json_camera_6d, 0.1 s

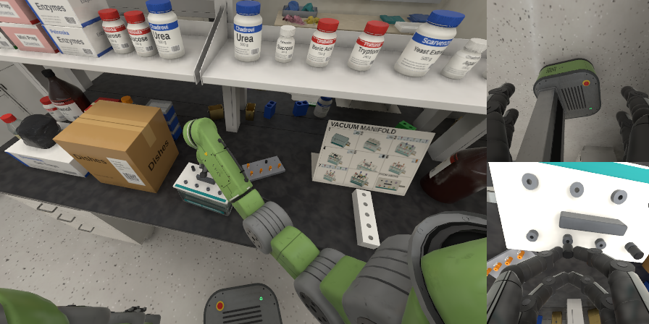R -113 21 752, 2 40 91, -99 -13 9, 9, tips 19 -12 146, 18 13 146, -18 6 146, -18 -5 145. L -440 672 731, 29 62 73, 12 -78 62, 126, tips 18 74 147, 18 -74 147, -18 -74 147, -18 74 147. Base. Head -8 51. Camera 1685, 0 -62 -78
{"right": {"position": [-0.113, 0.021, 0.752], "rotation": [-0.156, 0.905, -0.396, -0.988, -0.133, 0.085], "gripper": 0.009, "thumb": [0.019, -0.012, 0.146], "index": [0.018, 0.013, 0.146], "middle": [-0.018, 0.006, 0.146], "ring": [-0.018, -0.005, 0.145]}, "left": {"position": [-0.440, 0.672, 0.731], "rotation": [-0.949, 0.091, 0.301, 0.120, -0.779, 0.616], "gripper": 0.126, "thumb": [0.018, 0.074, 0.147], "index": [0.018, -0.074, 0.147], "middle": [-0.018, -0.074, 0.147], "ring": [-0.018, 0.074, 0.147]}, "base": [0.000, 0.000, 0.000], "head": [-0.141, 0.898]}

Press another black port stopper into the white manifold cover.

{"right": {"position": [-0.114, 0.021, 0.752], "rotation": [-0.155, 0.905, -0.396, -0.988, -0.132, 0.085], "gripper": 0.000, "thumb": [0.019, -0.001, 0.141], "index": [0.018, -0.003, 0.140], "middle": [-0.018, -0.008, 0.139], "ring": [-0.018, 0.008, 0.139]}, "left": {"position": [-0.440, 0.672, 0.731], "rotation": [-0.950, 0.091, 0.300, 0.120, -0.779, 0.616], "gripper": 0.126, "thumb": [0.018, 0.074, 0.147], "index": [0.018, -0.074, 0.147], "middle": [-0.018, -0.074, 0.147], "ring": [-0.018, 0.074, 0.147]}, "base": [0.000, 0.000, 0.000], "head": [-0.141, 0.898]}
